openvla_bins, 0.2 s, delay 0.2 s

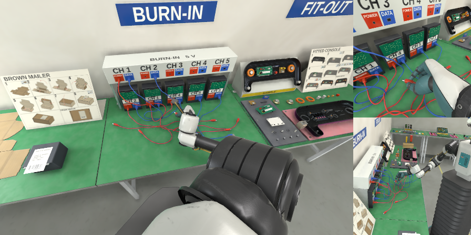R 11 -19 791, -51 17 84, 65 -57 50, 0, tips 16 37 124, 16 58 125, 7 45 63, -10 42 56, -22 42 51. Base. Head -49 49. Camera 688, 2 -65 -76

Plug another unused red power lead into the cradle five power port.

147 116 150 127 151 156 0 128 128 128 128 128 128 128 128 128 128 128 128 128 128 128 128 128 128 128 128
